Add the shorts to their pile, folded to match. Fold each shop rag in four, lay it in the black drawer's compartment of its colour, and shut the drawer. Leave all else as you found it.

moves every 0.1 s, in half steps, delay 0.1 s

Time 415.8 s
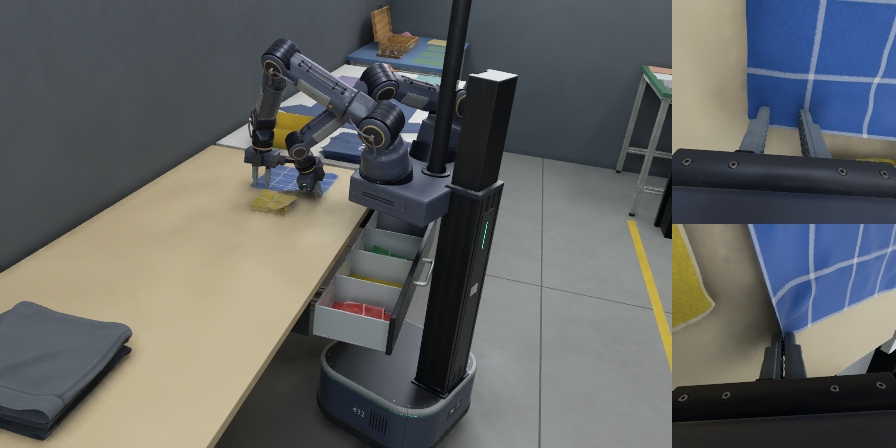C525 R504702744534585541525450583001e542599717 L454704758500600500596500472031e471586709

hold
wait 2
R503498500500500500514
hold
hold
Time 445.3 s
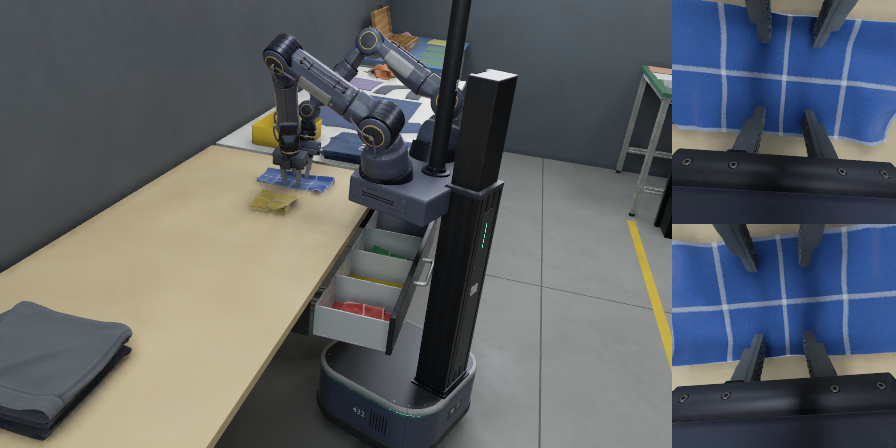C525 R485703786493596475404500528040e539586806 L479703767507597525596500472040e472583707

R501506498 L503504502
hold
L503504500
hold
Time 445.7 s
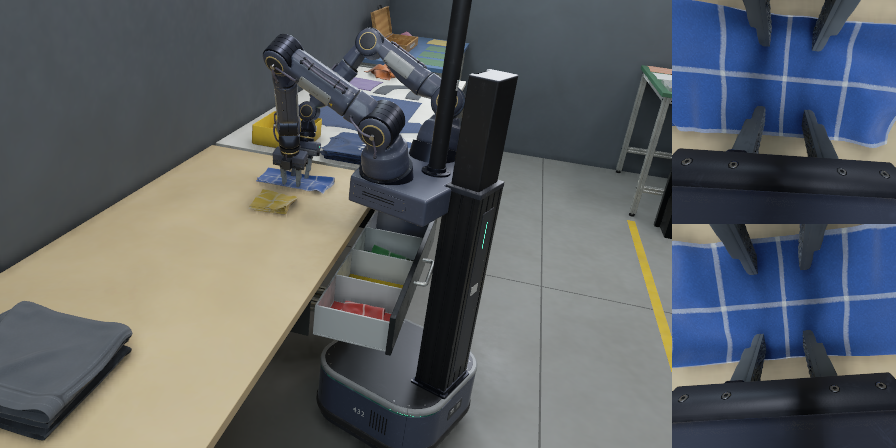C525 R485704786493596475404500528040e538586806 L479704767507597525596500472040e472583707

L503504500
hold
hold
R503506500502500501496 L503504500498500499496
R503504500
R503504500500500500500
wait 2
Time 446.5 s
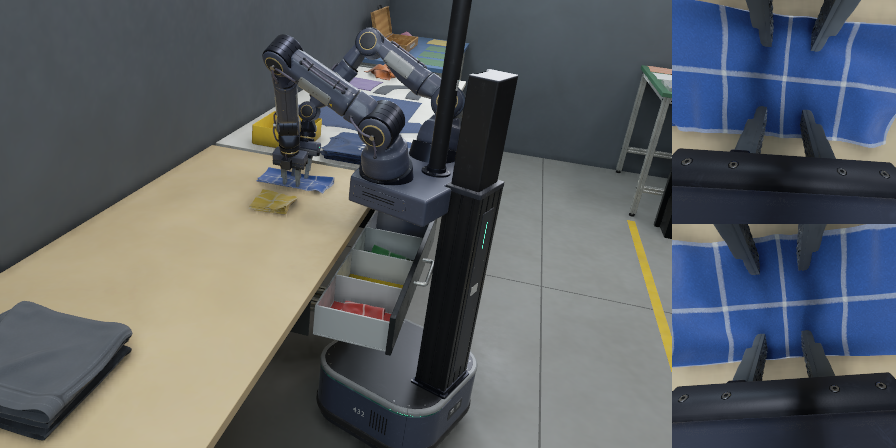C525 R485704786493597475404500528036e539586806 L479704767508597525596500472036e472583707

hold
R501506498500500500495 L503504500500502500495
hold
R503504500 L501504498500500500500
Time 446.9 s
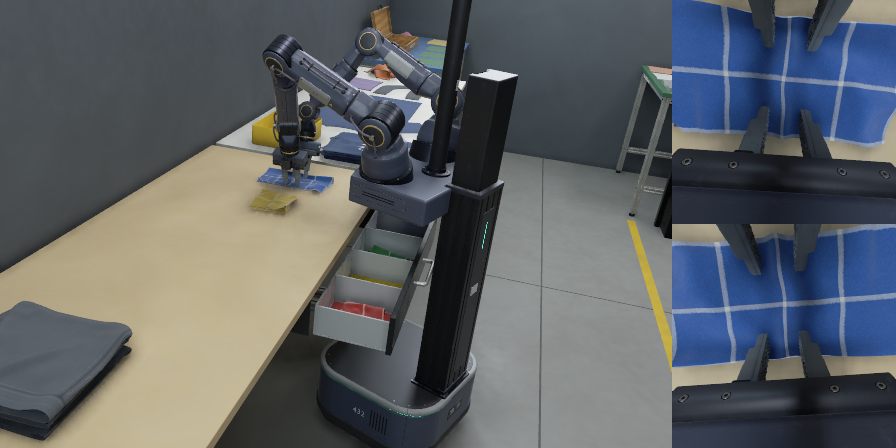C525 R485704786493597475404500528031e538586806 L479704767508597525596500471032e472583707

hold
R503504500500500500495 L501504498500500500495
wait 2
R504506498
R504506498500500500495 L504504498500500500495
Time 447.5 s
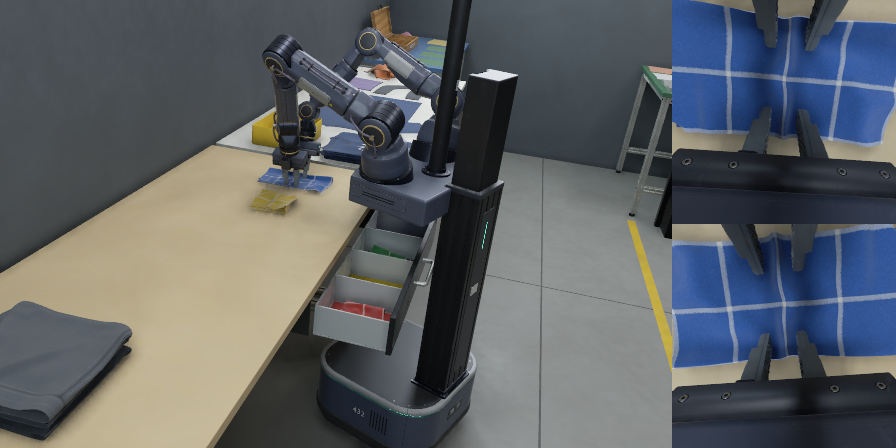C525 R485704786493597475404500528026e538586806 L479704767508597525596500471027e472583707

R503504500
hold
hold
R503506500500500500496 L501504498498500499495
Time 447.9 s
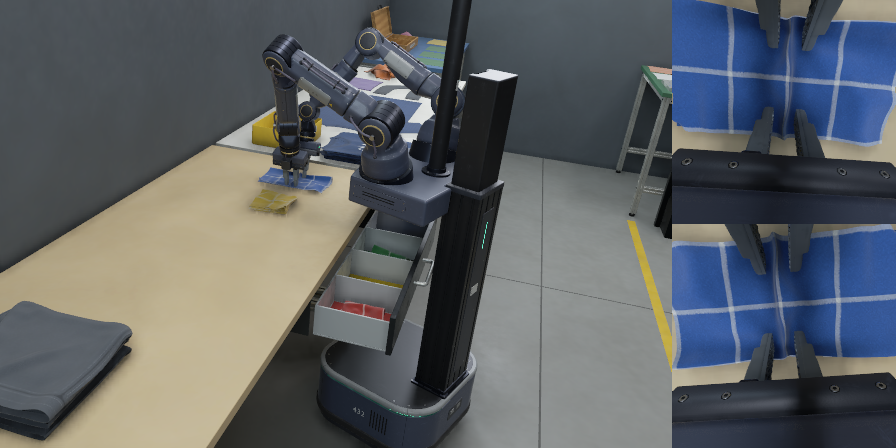C525 R485704786493597475404500528021e538586806 L479704767507597525596500471022e472583707

hold
R503504500
hold
R503504500500500500494 L503506500500500500495
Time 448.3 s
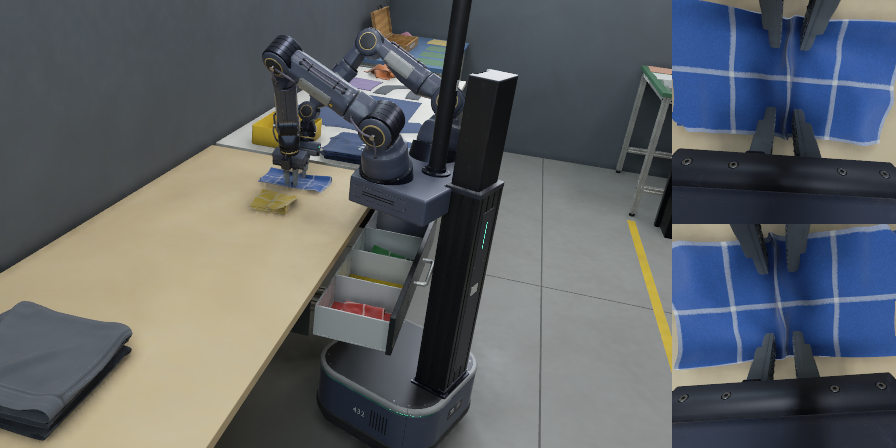C525 R485704786493597475404500528018e538586806 L479704767508597525596499471018e472584707

hold
R504506498 L504504498
hold
R503504500500500500496 L502504497500500500496
hold
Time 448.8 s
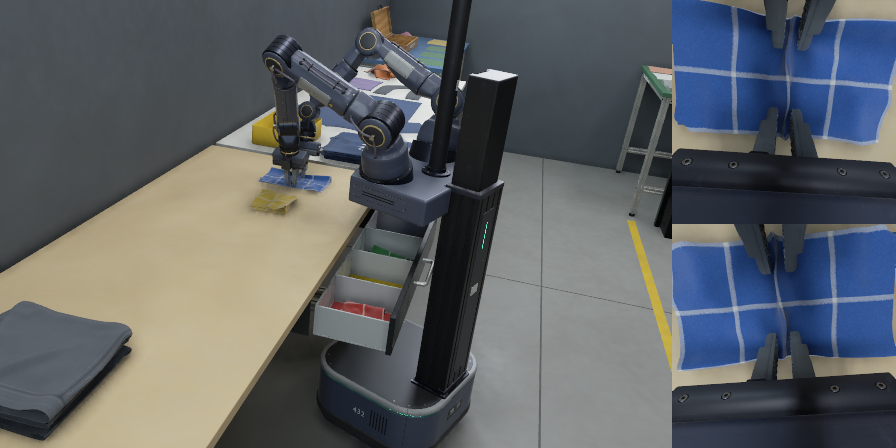C525 R485704786492597475404500528008e539586806 L479704767508597525596500471009e472583707

L501504498
hold
R503506500500500500497 L501504498499500502497
hold
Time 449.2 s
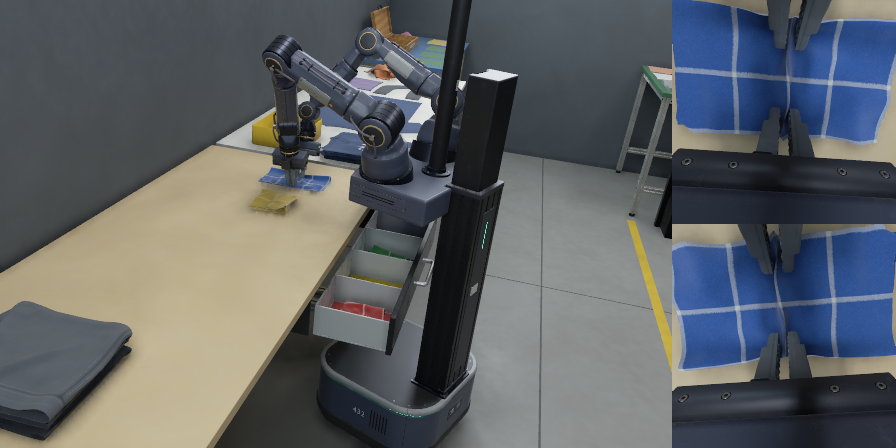C525 R485704786492596475404500528004e539586806 L479704767508596525596500471003e472584707

R504504498500500500503 L503506500500500500504
hold
R504506498500500500495 L502504497500498500495
hold
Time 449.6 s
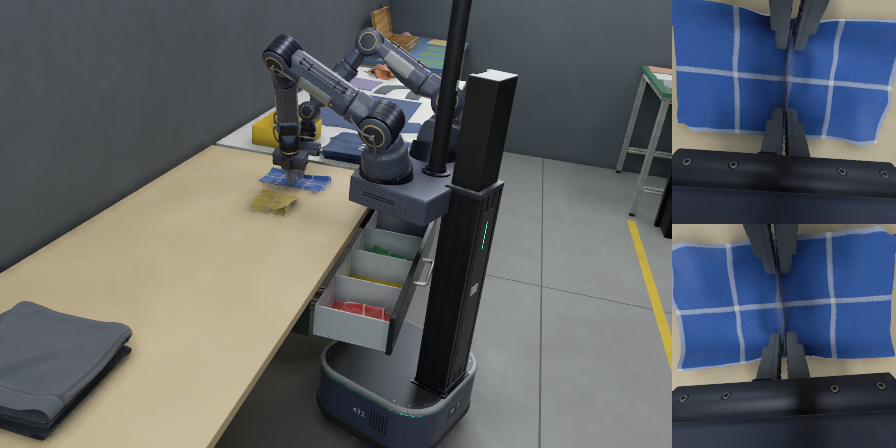C525 R485704786492596475404500528006e539586806 L479704767507597525596500471003e472583707

R503504500
hold
L503506500
R503506500
L501504498
R503504500
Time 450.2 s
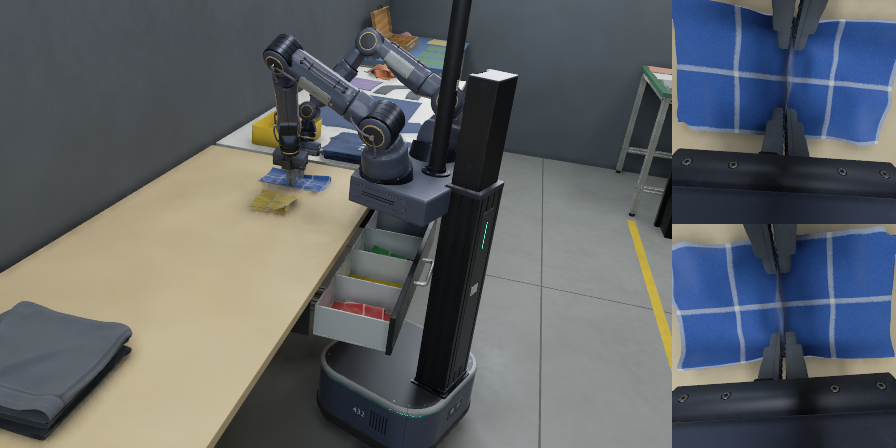C525 R485704786492596475404500528003e539586806 L479704767507597525596500472002e472583707

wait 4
R503506500
hold
L503506500
hold
hold
R503498500 L503498500
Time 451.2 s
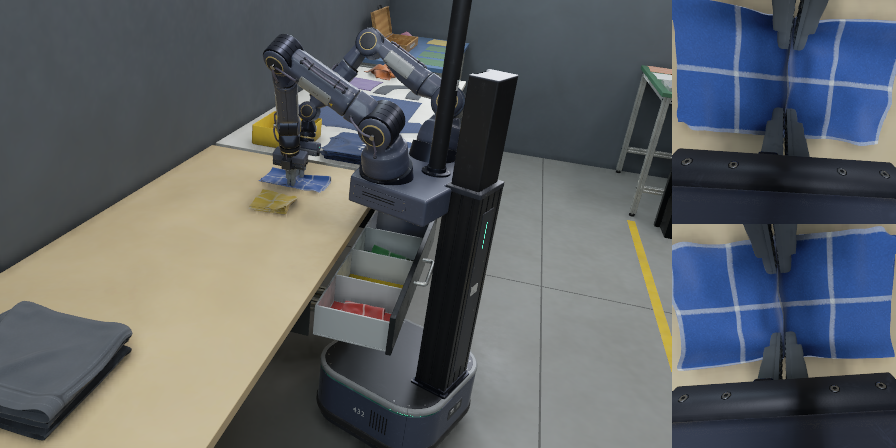C525 R485704786492596475404500528003e539586806 L479704767507597525596500472002e472583707

R503488500 L504488498
R503478500 L503478500
R502468497 L501468498
R502464497 L501464498
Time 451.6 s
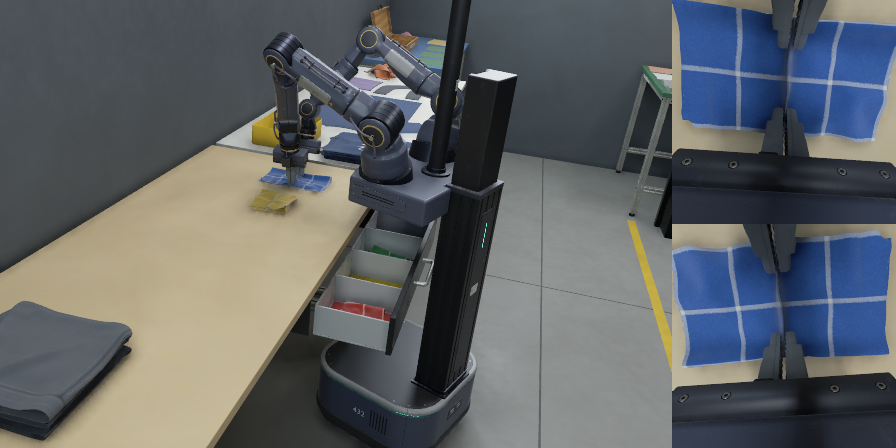C525 R485701786492596475404500528003e540584806 L479701767507597525596500472002e473582706

R501462498 L503464500
R500464500 L500464500
R500464500 L500464500
R499464502 L498464499
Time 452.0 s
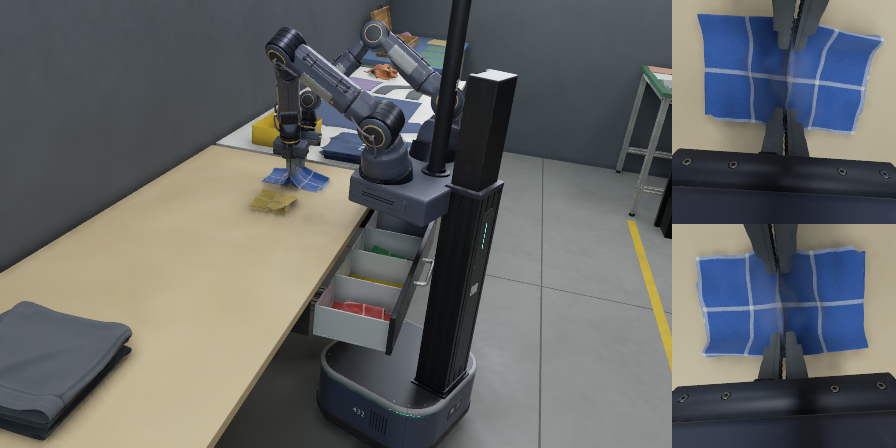C525 R485693786492596475404500528003e543578805 L479692767507597525596500472002e475576701

R496462502 L499462502
R496464502 L496464502
R494464501 L495464503
R493464502 L492464504
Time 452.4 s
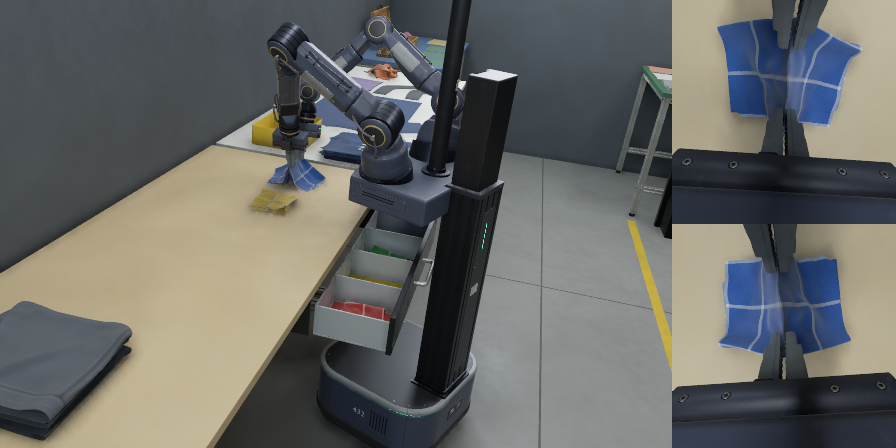C525 R484685786492596475404500528003e545574804 L478685768507597525596500472002e476573697

R492466504 L490466503
R491464505 L490466503
R492466504 L492466504
R492468501 L493466502
